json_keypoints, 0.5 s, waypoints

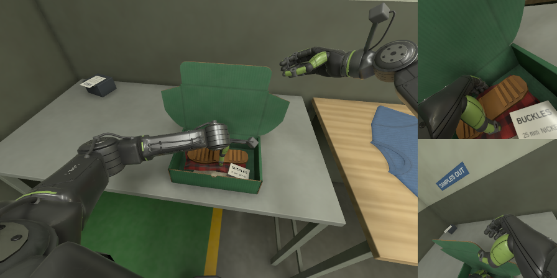R 654 6 358, -20 88 -44, 98 21 -2, 38, tips 15 20 124, 21 74 125, 4 73 125, -13 74 121, -28 76 110. L 546 145 42, 1 1 -100, -98 -21 -1, 81, tips 15 2 124, 21 -94 126, 4 -94 125, -13 -95 122, -28 -95 107. Base. Head 21 46. Camera 100 29 596, 65 25 -72, 36 -93 0
{"right": {"points": [678.1, -99.3, 410.3, 625.9, -0.2, 358.4, 682.7, 12.1, 357.3], "thumb": [15.2, 20.3, 123.8], "index": [20.6, 73.5, 125.4], "middle": [4.1, 73.2, 124.9], "ring": [-12.7, 73.9, 121.3], "little": [-27.6, 76.0, 109.6]}, "left": {"points": [545.7, 143.9, 162.4, 496.9, 134.1, 42.1, 595.8, 155.2, 42.7], "thumb": [15.1, 1.7, 124.2], "index": [20.8, -94.4, 125.7], "middle": [4.0, -94.5, 125.5], "ring": [-12.8, -94.5, 121.8], "little": [-27.5, -94.7, 106.6]}, "base": [0.0, 0.0, 0.000], "head": [0.365, 0.799]}

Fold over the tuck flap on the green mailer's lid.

{"right": {"points": [678.2, -99.2, 410.3, 625.8, -0.1, 358.5, 682.9, 12.2, 357.3], "thumb": [15.3, 20.0, 123.9], "index": [20.5, 73.7, 125.4], "ring": [-12.8, 73.8, 121.3], "little": [-27.6, 75.9, 109.6]}, "left": {"points": [545.4, 143.0, 255.1, 497.5, 133.5, 134.8, 594.6, 154.3, 135.5], "thumb": [15.3, 1.0, 124.6], "index": [20.8, -93.4, 125.7], "middle": [3.9, -93.5, 125.5], "ring": [-12.8, -94.7, 121.8], "little": [-27.7, -95.2, 107.3]}}
